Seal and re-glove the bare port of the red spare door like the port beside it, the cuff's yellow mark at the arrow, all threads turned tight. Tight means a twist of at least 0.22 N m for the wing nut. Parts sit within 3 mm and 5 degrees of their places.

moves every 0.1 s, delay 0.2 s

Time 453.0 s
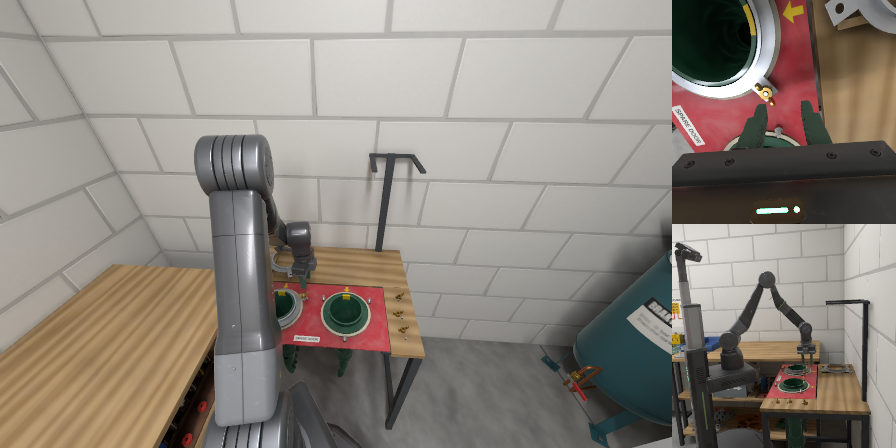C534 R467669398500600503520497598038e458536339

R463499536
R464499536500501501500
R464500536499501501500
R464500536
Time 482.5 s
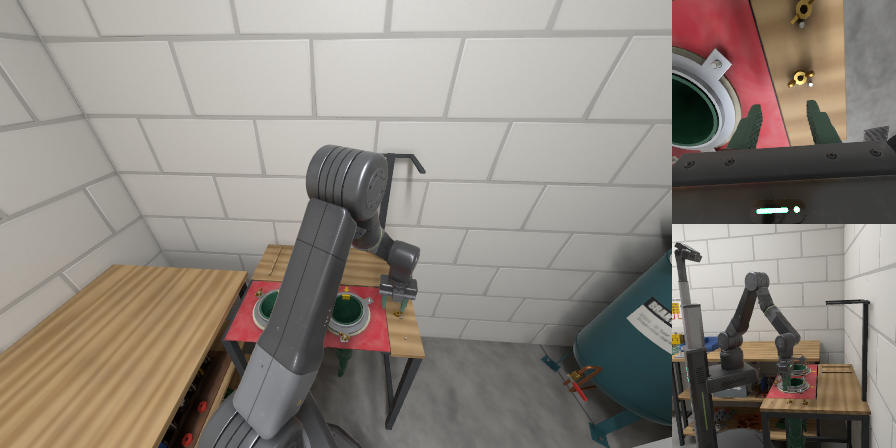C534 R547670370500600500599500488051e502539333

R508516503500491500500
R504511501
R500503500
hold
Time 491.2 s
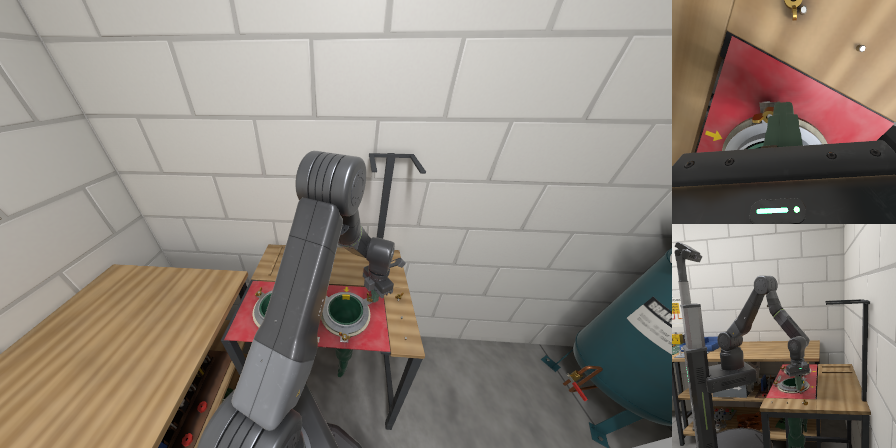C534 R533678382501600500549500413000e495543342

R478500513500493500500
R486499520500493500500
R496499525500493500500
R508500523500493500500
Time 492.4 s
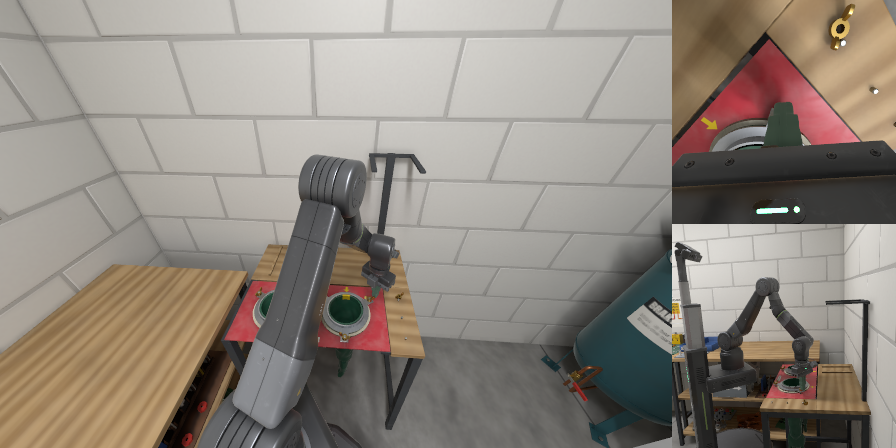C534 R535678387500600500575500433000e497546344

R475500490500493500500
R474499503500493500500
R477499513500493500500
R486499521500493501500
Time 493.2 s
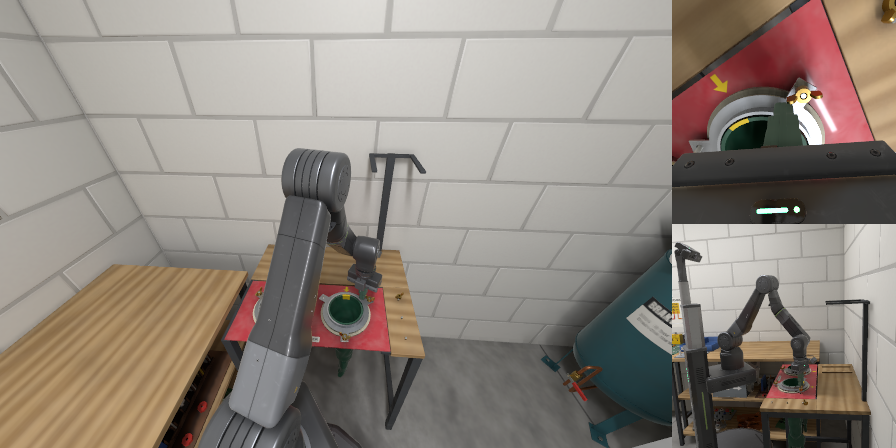C534 R522678387500600500587500451000e490544345

R525499497501493500500
R521499486500493500500
R514500477500492499500
R503500473500492499500
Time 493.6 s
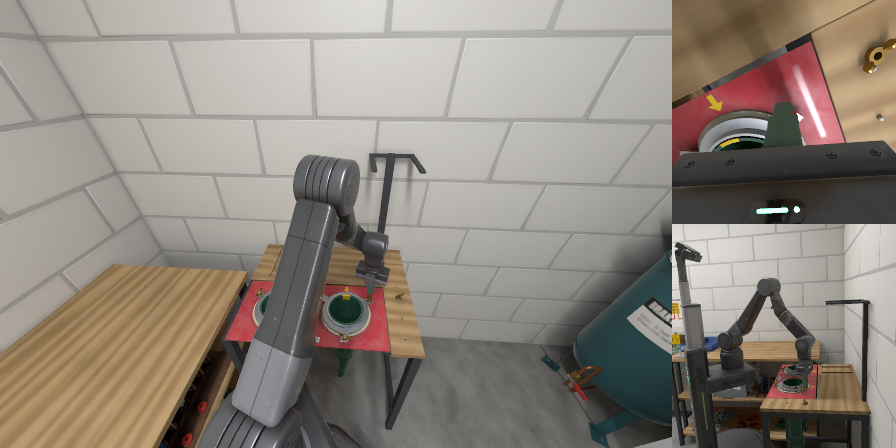C534 R531678391499600500592501461000e495547346

R491499474500493500500
R482499481500493500500
R475499491500493500500
R474500503500493500500
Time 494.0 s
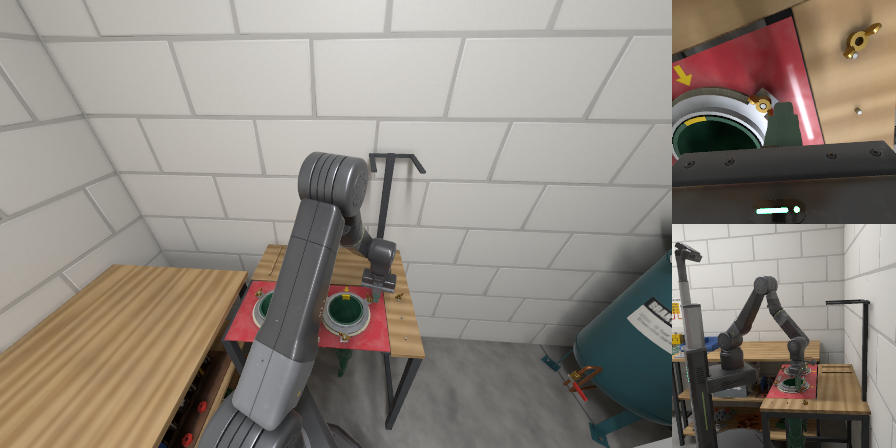C534 R533678381500600500596500471000e496544342

R477500513500493500500
R487500520500493500500
R499499523500493500500
R505499518500495500500
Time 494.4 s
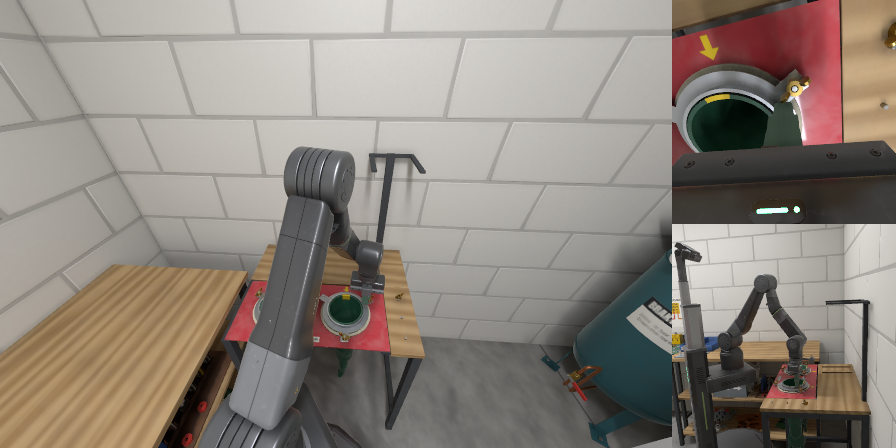C534 R523678382500600500598500482000e490542343

R503499509
hold
hold
R509499505500497500500
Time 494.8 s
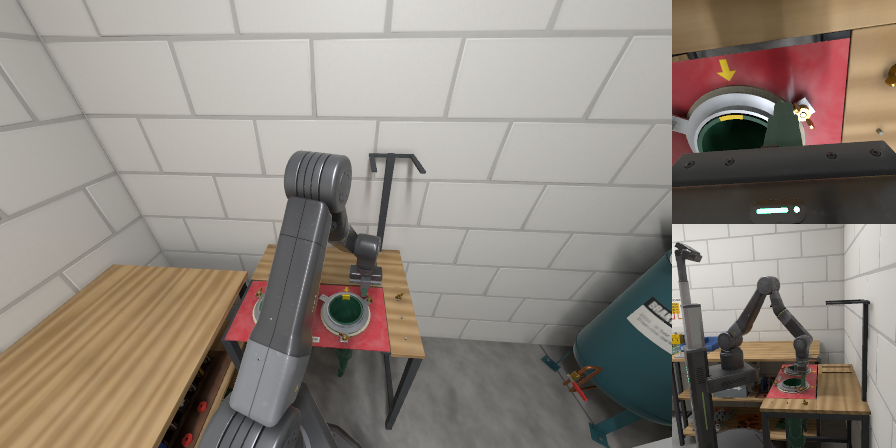C534 R523678389500600500599500489000e490544346

R518500510500494500500
R524500504501493500500
R524499493501492500500
R518499482500492500500
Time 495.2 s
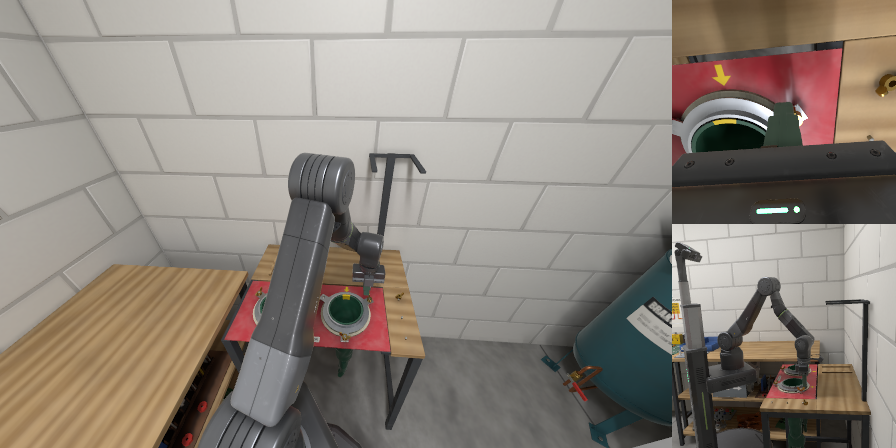C534 R527678392500600500600500494000e492546347

R509499475500493500500
R497499474500493499500
R487499476500493499500
R479500485500493500500
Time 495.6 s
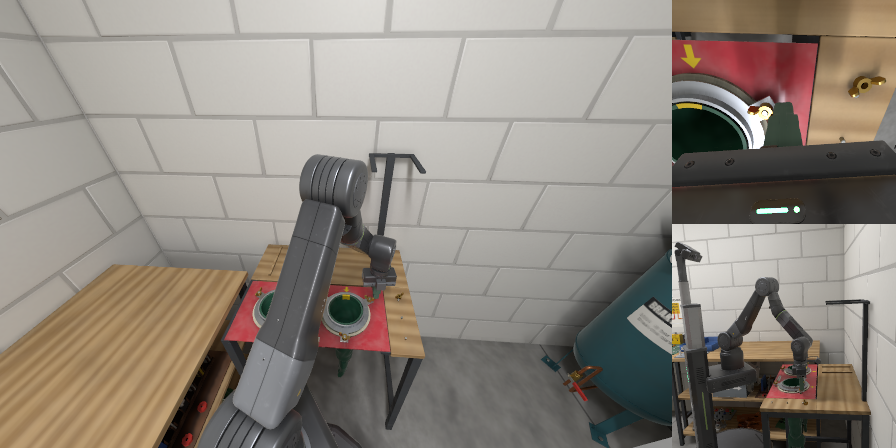C534 R535678386499600500600501505000e497545344

R475500495499493500500
R475500507499493500500
R480499516500493500500
R492499522500493500500
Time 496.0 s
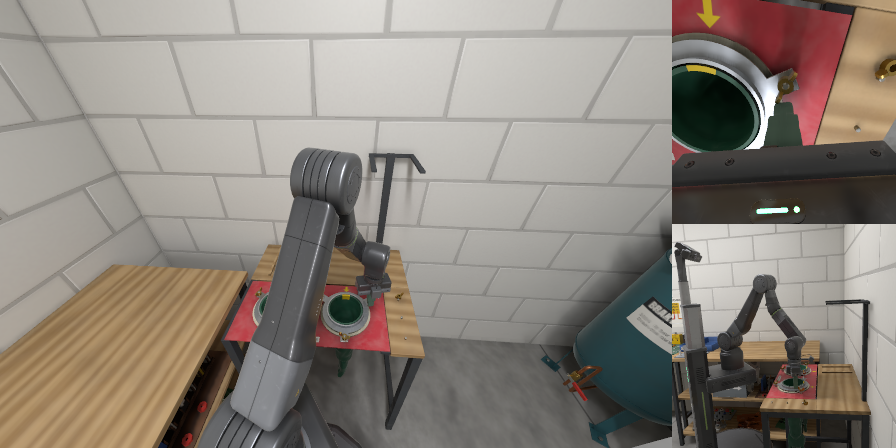C534 R527678379500600500599500516000e493542342

R502499523500493500500
R504493516
R504488504501499500522
R510490493
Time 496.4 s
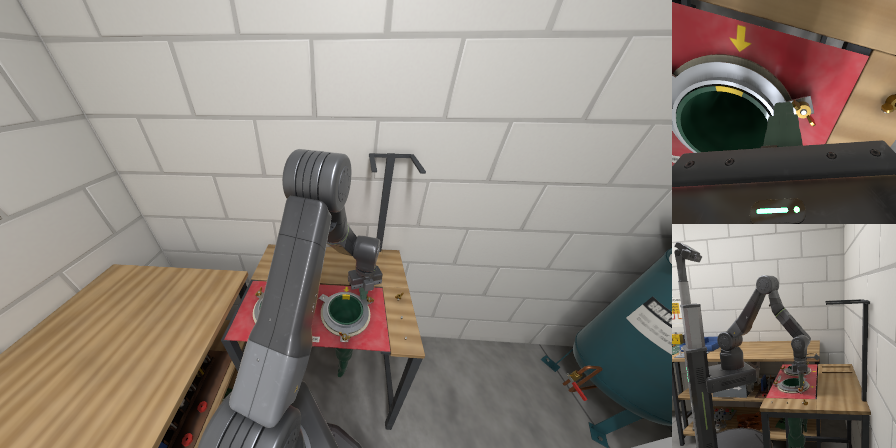C534 R523678388500600499596500526000e490544345

R517496487
R512499490
R504499496
hold
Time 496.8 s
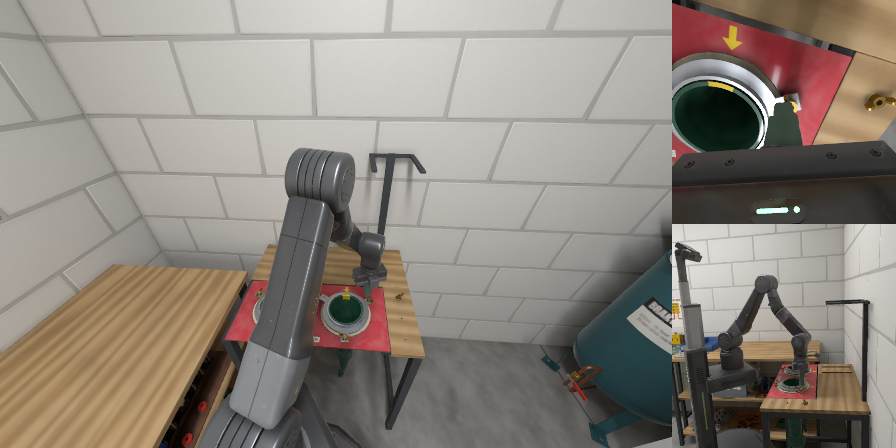C534 R527675386500600500596500527000e492542343

R499500500
R499506500
R500512499500503500500
R500509499500522500500
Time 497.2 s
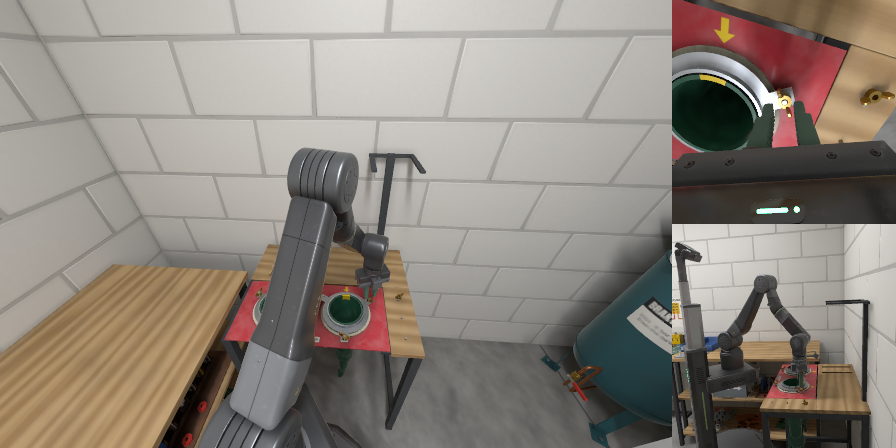C534 R528675386500600500596500527022e492542342

R499502499500542500500
R499499499500550500500
R499499499500552500500
R499499498500553500500
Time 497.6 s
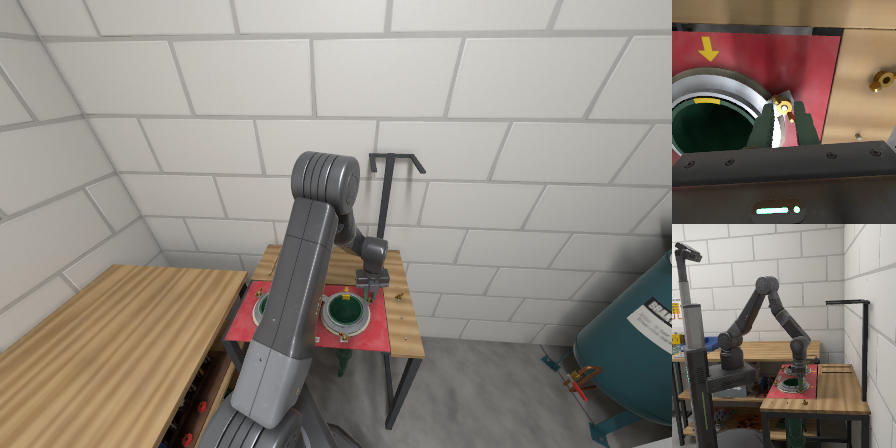C534 R528678386500600500600500495022e493544344

R499499498500553500500
R499499498500553500500
R499499498500553500500
R499499498500553500500
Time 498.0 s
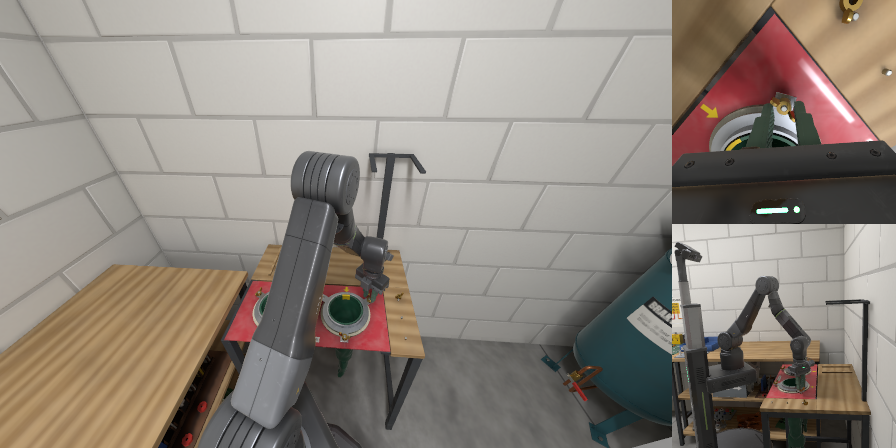C534 R529678386500600500566500425023e493544344

R499499498500553500500
R499499498500553500500
R499499498500551500500
R499499498500539500500
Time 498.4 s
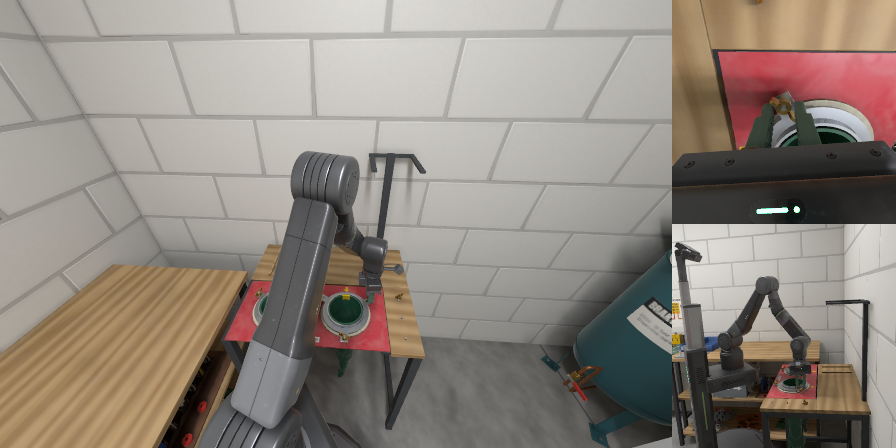C534 R529678386501600500493500400023e493544344

R499499498500526500500
R499499498500514500500
hold
hold
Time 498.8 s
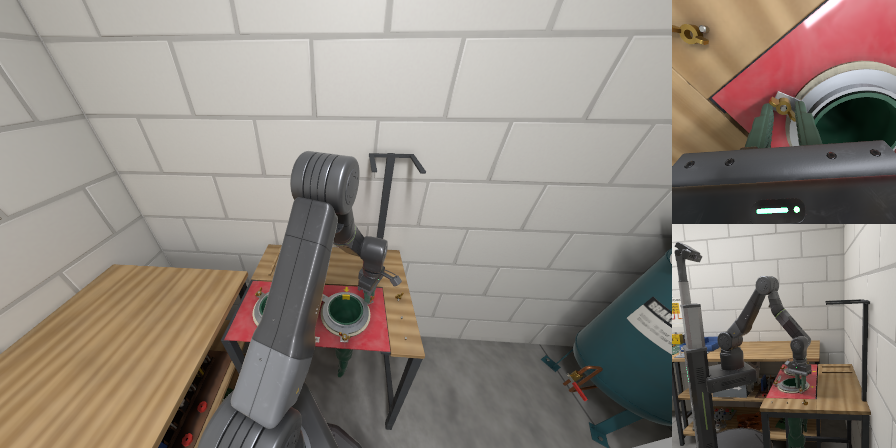C534 R529678386500600500439500421024e493544344

R499498498500494500526
R500495498500487500500
R501487498500490500500
R503479499500494500500
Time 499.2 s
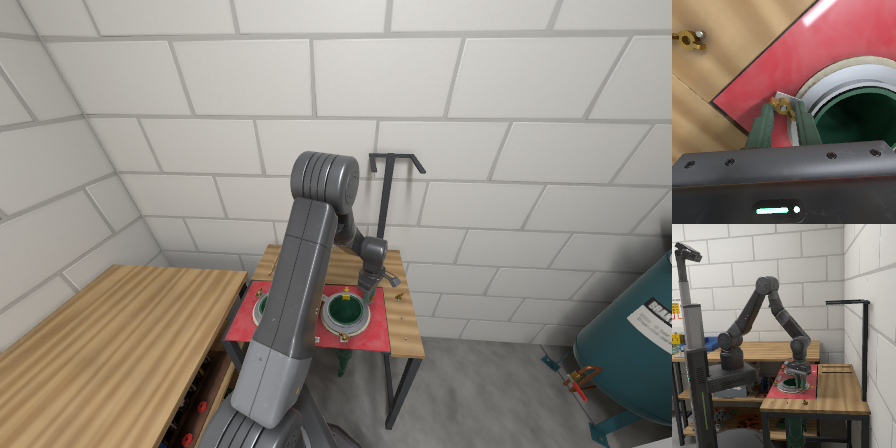C534 R528678386501600500440500420024e493544344

R507481501500483500500
R512488502500467500500
R516495503500457500500
R518498502500452500500
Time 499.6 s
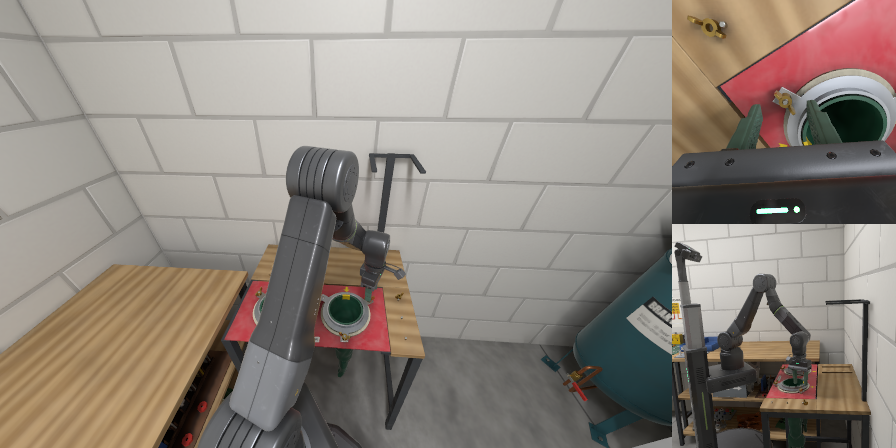C534 R530672386500600500457500410051e493541341

R519499503500450500500
R519500503500450500500
R519500503500450500500
R519499503500449500500
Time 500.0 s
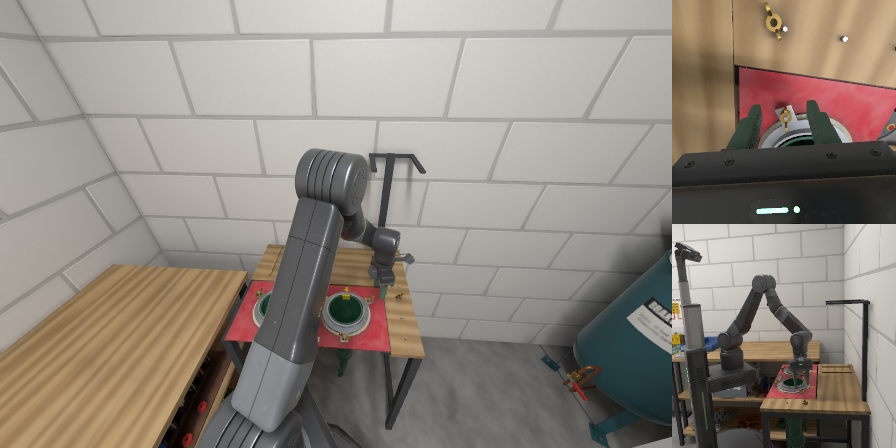C534 R538670387500600500525500403051e497543341

R520499502500449499500
R520499503500450499500
R519499503500450500500
R518500503500450500500
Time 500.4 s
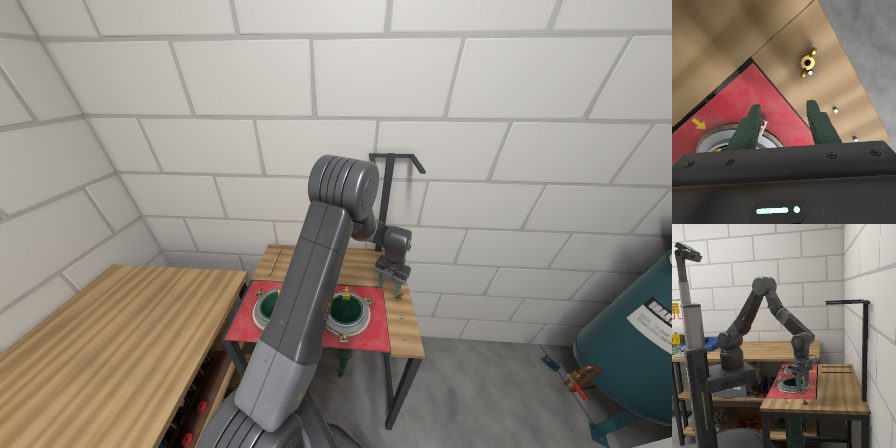C534 R547671389500600500586500448051e501546342

R515501502500450500500
R512502501500454500500
R510510501500472499500
R508516501500490499500
